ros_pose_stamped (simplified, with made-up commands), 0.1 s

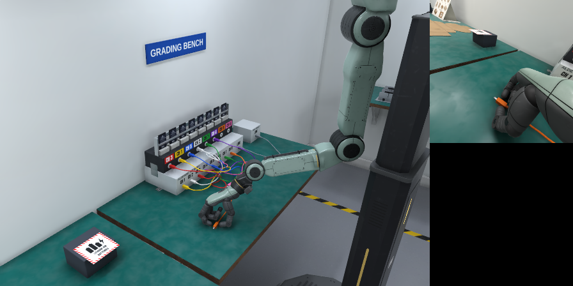R 361 354 -2, -18 32 -93, 85 52 1, 13, tips 22 34 128, 23 79 131, 8 53 90, -13 49 80. Base. Camera -301 1133 860, 58 -68 -45, -75 -66 2
pose: {position: {x: 0.3608, y: 0.3544, z: -0.0023}, orientation: {x: -0.480, y: -0.857, z: -0.097, w: 0.160}}
gripper: {position: 0.0127}
thumb: {thumb_x: 0.0220, thumb_y: 0.0338, thumb_z: 0.1280}
index: {index_x: 0.0234, index_y: 0.0785, index_z: 0.1306}
middle: {middle_x: 0.0080, middle_y: 0.0526, middle_z: 0.0897}
ring: {ring_x: -0.0132, ring_y: 0.0487, ring_z: 0.0801}
base: {forward: 0.0000, left: 0.0000, turn_left: 0.000}

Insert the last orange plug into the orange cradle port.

pose: {position: {x: 0.3614, y: 0.3543, z: -0.0067}, orientation: {x: -0.480, y: -0.858, z: -0.097, w: 0.159}}
gripper: {position: 0.0058}
thumb: {thumb_x: 0.0221, thumb_y: 0.0383, thumb_z: 0.1287}
index: {index_x: 0.0234, index_y: 0.0734, index_z: 0.1306}
middle: {middle_x: 0.0079, middle_y: 0.0524, middle_z: 0.0891}
ring: {ring_x: -0.0133, ring_y: 0.0487, ring_z: 0.0802}
